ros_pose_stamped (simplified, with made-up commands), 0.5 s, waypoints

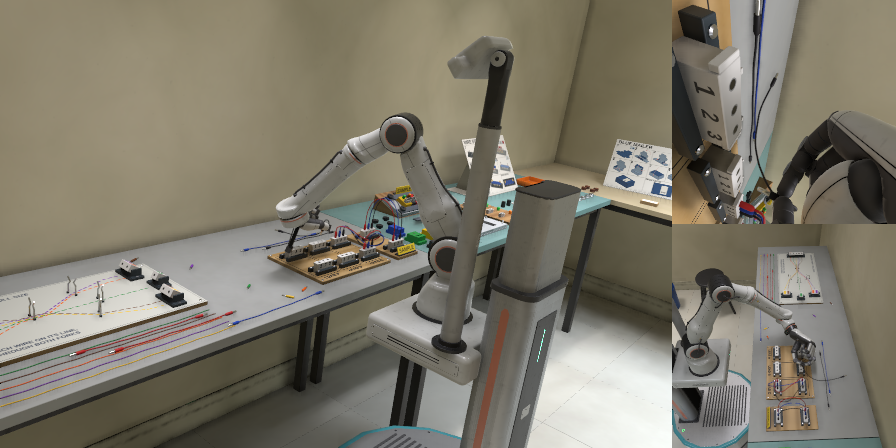R 605 -86 99, -18 -92 -35, 98 -19 0, 0, tips 25 55 154, 27 76 157, 9 64 89, -15 61 79, -31 60 72. Base. Camera -763 1511 785, 61 -73 -31, -74 -66 12
pose: {position: {x: 0.6054, y: -0.0863, z: 0.0986}, orientation: {x: 0.634, y: 0.524, z: -0.438, w: 0.362}}
gripper: {position: 0.0000}
thumb: {thumb_x: 0.0248, thumb_y: 0.0552, thumb_z: 0.1545}
index: {index_x: 0.0273, index_y: 0.0764, index_z: 0.1568}
middle: {middle_x: 0.0092, middle_y: 0.0643, middle_z: 0.0891}
ring: {ring_x: -0.0149, ring_y: 0.0611, ring_z: 0.0792}
little: {little_x: -0.0314, little_y: 0.0599, little_z: 0.0721}
base: {forward: 0.0000, left: 0.0000, turn_left: 0.000}

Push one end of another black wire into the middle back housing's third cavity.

pose: {position: {x: 0.6025, y: -0.0859, z: 0.0888}, orientation: {x: 0.635, y: 0.524, z: -0.439, w: 0.360}}
gripper: {position: 0.0003}
thumb: {thumb_x: 0.0258, thumb_y: 0.0612, thumb_z: 0.1515}
index: {index_x: 0.0271, index_y: 0.0714, index_z: 0.1538}
middle: {middle_x: 0.0092, middle_y: 0.0642, middle_z: 0.0881}
ring: {ring_x: -0.0143, ring_y: 0.0615, ring_z: 0.0794}
little: {little_x: -0.0307, little_y: 0.0593, little_z: 0.0729}
base: {forward: 0.0000, left: 0.0001, turn_left: 0.000}
